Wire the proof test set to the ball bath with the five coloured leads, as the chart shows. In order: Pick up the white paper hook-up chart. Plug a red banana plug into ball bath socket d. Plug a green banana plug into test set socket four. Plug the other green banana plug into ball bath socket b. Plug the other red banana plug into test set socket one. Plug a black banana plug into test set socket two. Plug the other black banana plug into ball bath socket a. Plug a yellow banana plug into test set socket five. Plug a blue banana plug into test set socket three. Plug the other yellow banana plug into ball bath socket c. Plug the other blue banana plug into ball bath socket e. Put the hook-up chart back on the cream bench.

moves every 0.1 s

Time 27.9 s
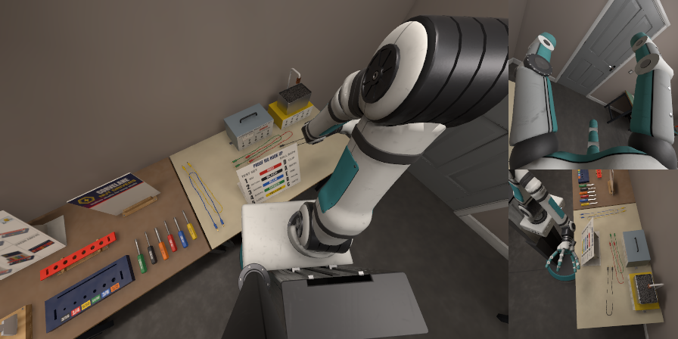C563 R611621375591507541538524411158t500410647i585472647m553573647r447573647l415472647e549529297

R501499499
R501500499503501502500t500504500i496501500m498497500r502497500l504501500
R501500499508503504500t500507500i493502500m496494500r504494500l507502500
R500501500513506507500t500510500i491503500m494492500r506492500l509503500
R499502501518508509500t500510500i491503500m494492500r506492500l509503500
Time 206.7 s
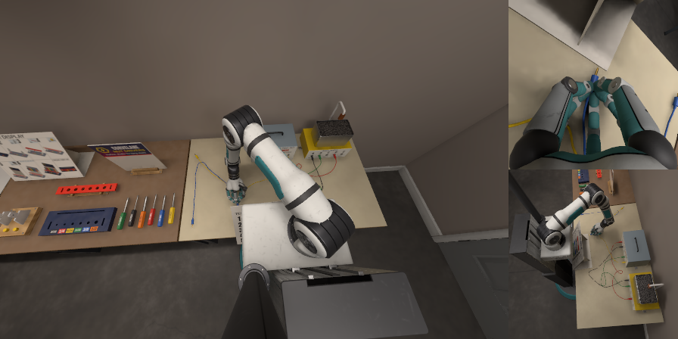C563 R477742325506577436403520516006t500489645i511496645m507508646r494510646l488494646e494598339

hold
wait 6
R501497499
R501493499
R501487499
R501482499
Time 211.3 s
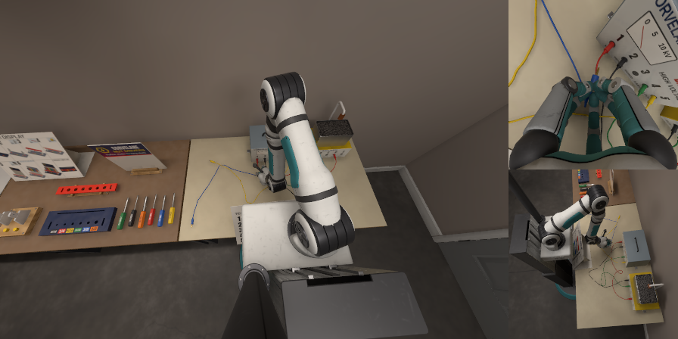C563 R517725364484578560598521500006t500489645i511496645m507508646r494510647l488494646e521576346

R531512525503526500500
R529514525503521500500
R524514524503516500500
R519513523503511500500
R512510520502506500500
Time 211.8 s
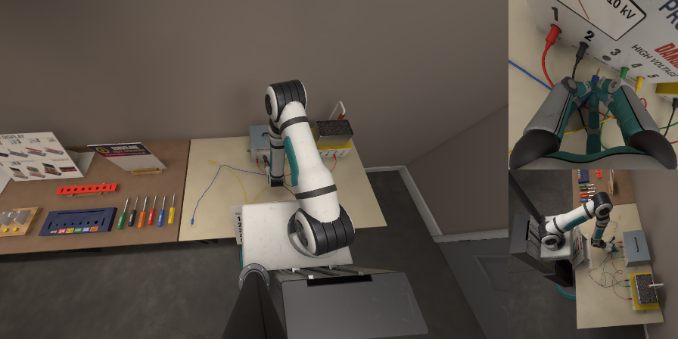C563 R531733377503575566593522470006t500489645i511496645m506508645r494510647l488494646e524585350

R507506516501503500500
R504502511
R502501505
hold
Rt500497501i503499501m501502501r499500500l498501500
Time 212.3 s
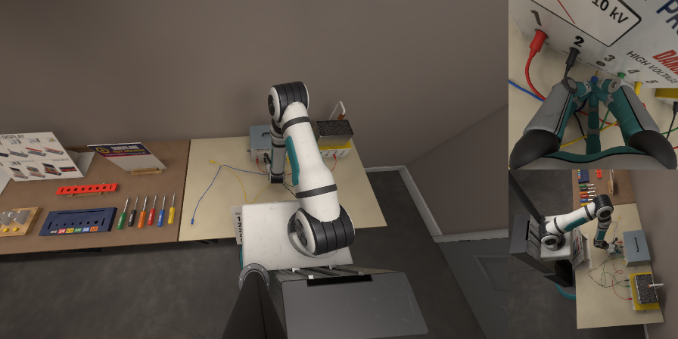C563 R532734381505575566592522469006t500489645i511496645m506508645r494510646l488494646e527587352

Rt500500501i499500501m500500501
Rt500501500i498501499m498498499r502496498l503503498
Rt500504498i493502497m495494496r505493496l508503496
R501498499501500499500t500504498i493502496r506493496l509503496
Rt500500501i499501501m500500501r500500501l501500501
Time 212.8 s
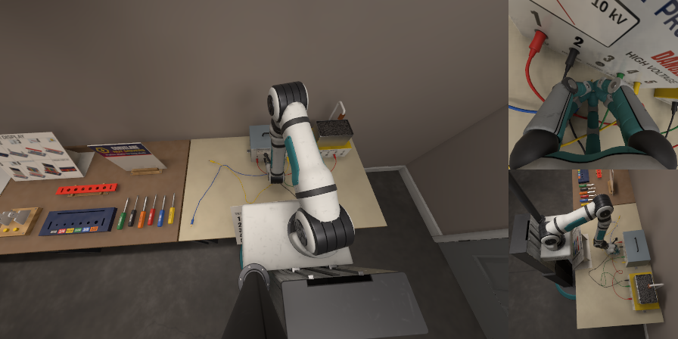C563 R532734381505574567593521469004t500489646i511496646m506508646r494508646l489496646e526587352

R501499499t500500501i499501500m499499500r501499500l500501500
Rt500502499i496502498m497497498r503497498l503502498
Rt500501499i499500499m499499499r501499499l501501499
Rt500501500i499500500m499500500r501500500l502501500
hold
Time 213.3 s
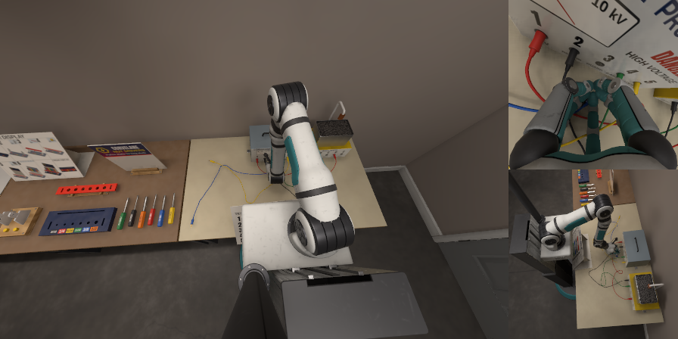C563 R532734381505574567593521469007t500489646i512496647m507509647r493509647l488496647e526587352

Rt500501500i498501500r501500500
hold
hold
hold
hold
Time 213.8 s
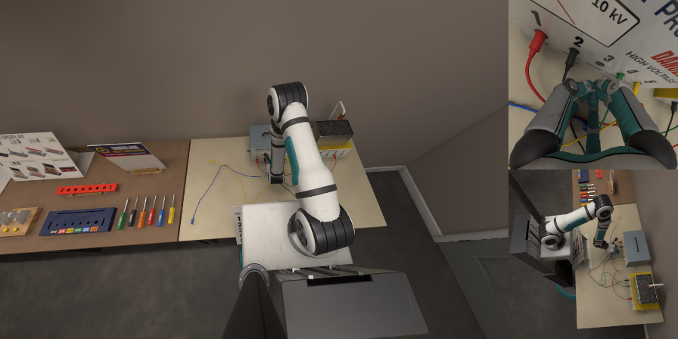C563 R532734381505574567593521469008t500489647i512496647m507510647r493510648l488496647e526587352

hold
hold
R500494498500506500500t500497499i502499499m501501499r499502499l499499499
R500488497500511500500t500494499i505498499m503504499r496505499l495498499
R498487495500517500500t500491500i508497499m505506499r495507499l493498499
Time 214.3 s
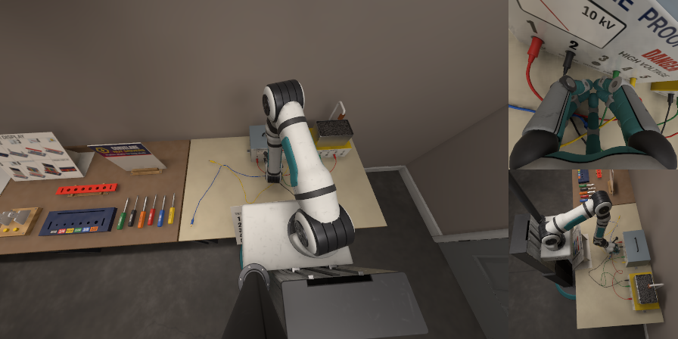C563 R532731381513574566588521458014t500485646i514495646m508512646r491512646l486495646e523584350

R497488492500522500500m504506500
R496490490500525500500
R495492488499528500500
R494495488499529500500
R494497489499529500500
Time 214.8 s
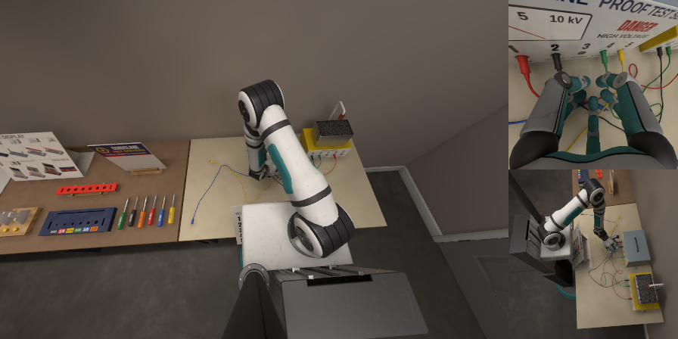C563 R530727375542575551558521421025t500479647i520493646m512517647r488517646l481494646e507578341

R494498489500529500500
R493499489500529500500
R493501489499530500500
R494502489499531500500
R495504489499530500500
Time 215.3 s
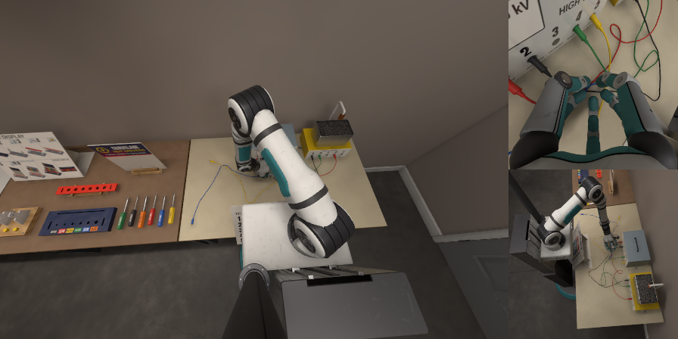C563 R527728368563575520506521402025t500479647i520493646m512517647r488517646l481494646e501580337

R497505490499527500500
R500508491499523501500
R502509493500519501500
R505509495500514500500
R505508497500509500500
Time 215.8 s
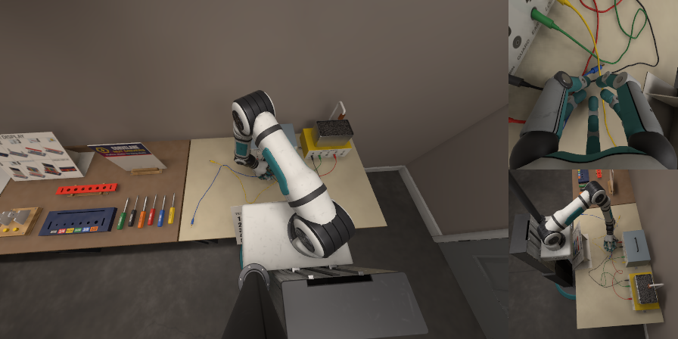C563 R527733364565576496471520407025t500479647i520493646m512517647r488517646l481494646e502587341

R504506498500505500500
R503502499
R502500500500501500500
hold
hold
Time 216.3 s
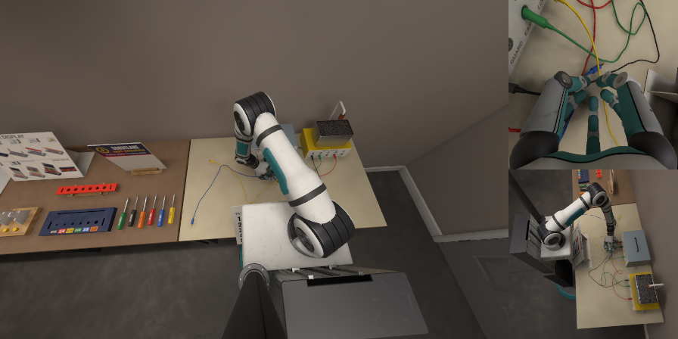C563 R528734364565576493467520408025t500479647i520493646m512517647r488517646l481494646e503589342

hold
R499497498500495500500
R495496497500490500500
R489495495500486500500
R485496495500483500500
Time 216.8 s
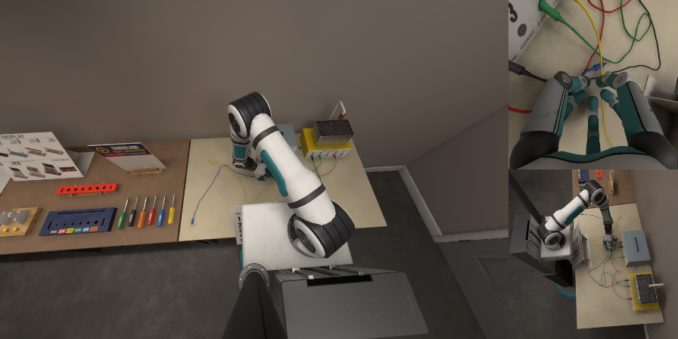C563 R524733363565576504483520403025t500479647i520493646m512517647r488517646l481494646e500587340

R481500496500479499500
R478504498500477499500
R479508501501479500500
R482512504501482500500
R486513506500485500500
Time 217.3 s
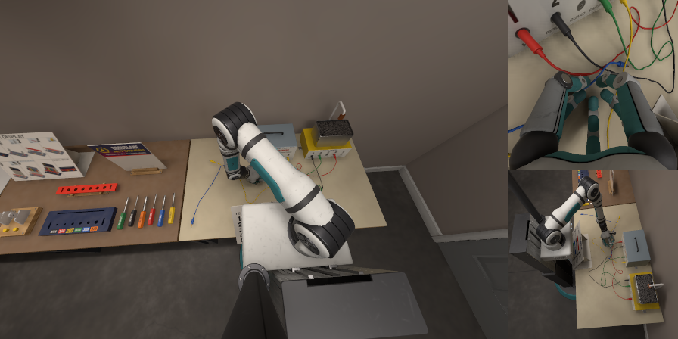C563 R513737365560574529521520404025t500479647i520493646m512517647r488517646l481494646e490589333

R490512506500489500500
R494510505500493500500
R498509503500495500500
R500505501
R501502499501499501500
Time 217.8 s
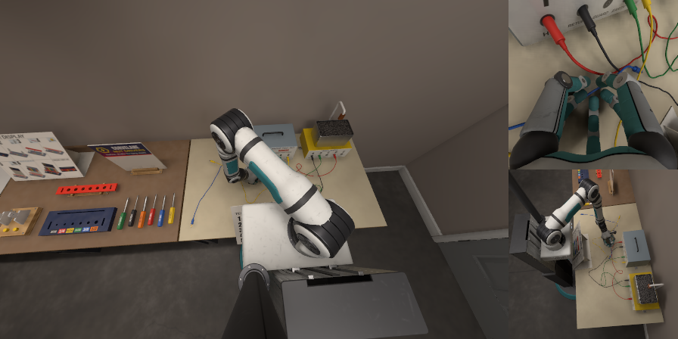C563 R510742367557574535531520407025t500479647i520493646m512517647r489517646l483494645e487595332

Rl498499501
Rr498500501l497499502
Rr497501501l496500502
Rr496501502
Rt500502500i499500500m499498500r498500501l498500501
R501501499t500505500i496501500m497496500r500497501l502501501
R501502499t500505500m497496500r501497501l503502501
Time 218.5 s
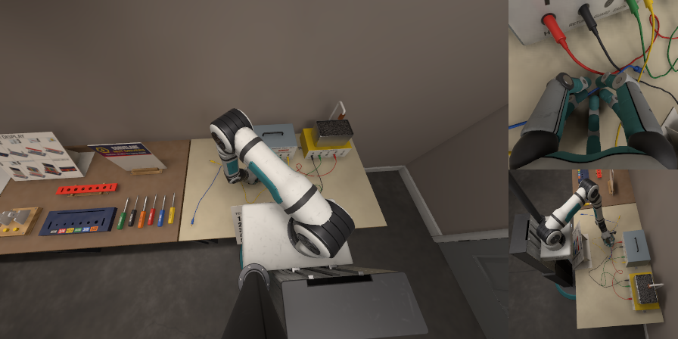C563 R510742367556575536531521407019t500482647i518494646m510515647r491515646l485494646e487595332

Rt500505500i496502500m497495500r501497501l503502501
Rt500505500i496502500m497495500r501496501l503502501
R503500499t500505500i496502501m497495500r501496501l504502501
Rt500505499i495501500m496495499r501496500l504502500
Rt500506500i495502500m496495500r502495500l505503500
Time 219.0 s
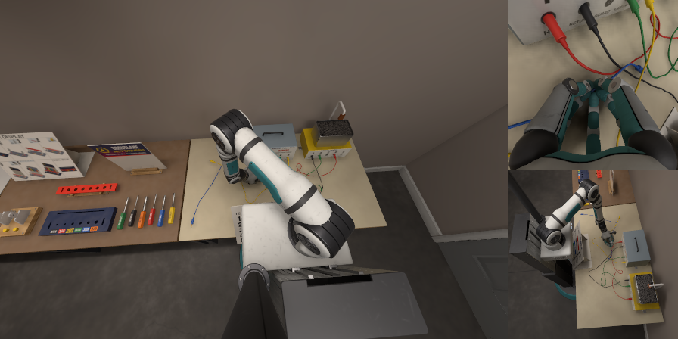C563 R510742367556575536531521407007t500488647i513496647m507509648r494510647l489496648e487595332

Rt500506499i494502499m495494501r503495499l507503501
Rt500507499i493502499m495493501r504494501l508503501
Rt500508499i491503501m493492499r505493501l509503499
Rt500509499i491503500m493492496r506491499l508502497
Rt500511498i489504497r505492497
